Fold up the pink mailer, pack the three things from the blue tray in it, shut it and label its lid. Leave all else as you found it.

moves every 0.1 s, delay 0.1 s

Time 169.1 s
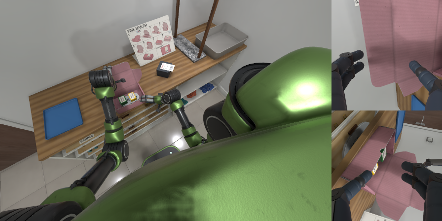C565 R466667352406528519469406485053t500464646i512534647m488534646e551654264 L418631374463543583513590459081t500550645i512451647m488451647e444642266

R492500511465522518500
R492500511465521517500 L499498498
R491499511464520517500
R492499511464520517500
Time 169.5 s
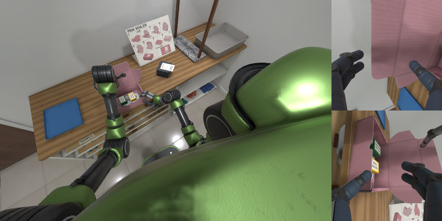C565 R463667355407519531488404524053t500464646i512534647m488534646e549654265 L417630373456544578521590461081t500550645i512451647m488451647e445641267

R492500511463519518500
R492499512463518518500
R492499512462517518500
R491499513462516518500
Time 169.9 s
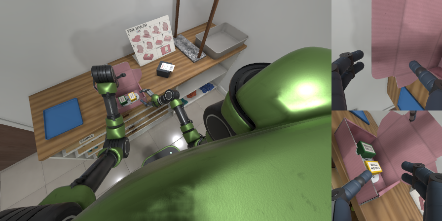C565 R461667360412517544515422561053t500464646i512534647m488534646e548654268 L417630373456544578521590461081t500550645i512451647m488451647e445641267

R491499513462514518500
R491499513461513518500
R492499513461511519500
R492499513462510519500
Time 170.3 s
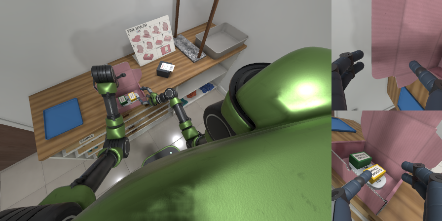C565 R458667365416521550540460583053t500464646i512534647m488534646e546655272 L417630373457544578521590461081t500550645i512451647m488451647e445641267

R494499510471507515500
R496499505
hold
hold
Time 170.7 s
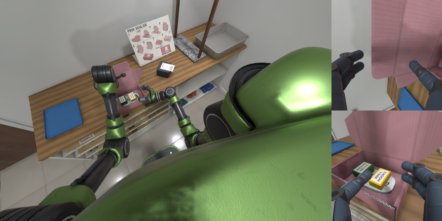C565 R456667368417524550551499586053t500464646i512534647m488534646e545655276 L417630373457544578521590461081t500550645i512451647m488451647e445641267

hold
R500504499500500500500 L496500508t500497500i500502500m500502500
R500510500 L491500516t500495500i500505500m500505500
R500514501 L487500524t500495500
